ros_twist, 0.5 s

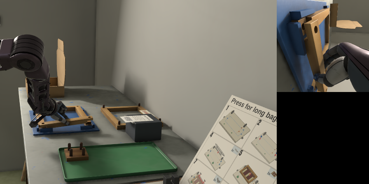R 486 73 42, 71 23 -67, -19 97 14, 19, tips 13 23 104, 20 55 105, 5 54 106, -8 36 47, -18 35 43. Base. Camera 456 -1288 474, 23 95 -22, 97 -22 5

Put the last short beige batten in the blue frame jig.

twist: {linear: {x: -0.010, y: 0.005, z: -0.016}, angular: {x: -0.04, y: -0.02, z: -0.01}}
gripper: {position: 0.003}
thumb: {thumb_x: 0.002, thumb_y: 0.005, thumb_z: -0.004}
index: {index_x: 0.001, index_y: -0.005, index_z: 0.000}
middle: {middle_x: -0.001, middle_y: -0.004, middle_z: -0.002}
ring: {ring_x: 0.000, ring_y: 0.000, ring_z: 0.000}
little: {little_x: 0.000, little_y: 0.000, little_z: 0.000}
cmd_vel: {linear: {x: 0.000, y: 0.000}, angular: {z: 0.000}}
